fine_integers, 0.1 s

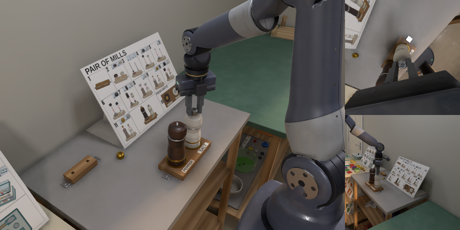R 430 -146 160, -1 0 -100, -60 -80 0, 24. Base. Camera 95 489 648, 45 -68 -58, -83 -55 1
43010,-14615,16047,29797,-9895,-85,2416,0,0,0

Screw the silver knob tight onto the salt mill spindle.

42981,-14603,16022,29615,-10419,-91,43,-16,2,0
